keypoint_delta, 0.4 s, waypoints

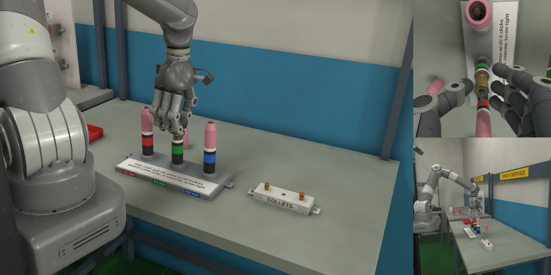R -64 422 1020, 0 100 1, -54 0 -84, 27, tips 0 -26 176, 30 24 178, 0 24 178, -30 24 178. Camera 570, 1 41 91, 100 -3 0

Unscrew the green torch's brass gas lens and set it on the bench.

R500500501489501484510500515t500509500i500491500m500492500r500495500
